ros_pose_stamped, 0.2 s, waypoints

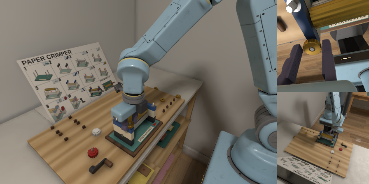R 437 181 933, 1 0 -100, -6 -100 0, 36. Camera 207 479 1277, 50 -69 -52, -81 -59 2
pose: {position: {x: 0.4372, y: 0.1813, z: 0.9334}, orientation: {x: 0.999, y: -0.032, z: 0.003, w: 0.001}}
gripper: {position: 0.0357}

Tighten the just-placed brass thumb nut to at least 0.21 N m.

pose: {position: {x: 0.4418, y: 0.1852, z: 0.9334}, orientation: {x: 0.992, y: 0.125, z: 0.003, w: 0.000}}
gripper: {position: 0.0000}
